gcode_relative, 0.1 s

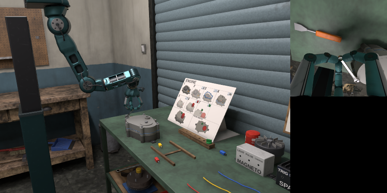R 447 -39 96, -4 2 -100, -23 -97 -1, 9, tips 0 -10 135, 17 10 136, -8 4 137. Base. Camera -109 -1333 520, 44 87 -24, 89 -46 -5

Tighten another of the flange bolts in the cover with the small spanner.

G91 G1 X-1.1 Y-1.7 Z-0.1 A0.0 B0.0 C0.0 S0.0
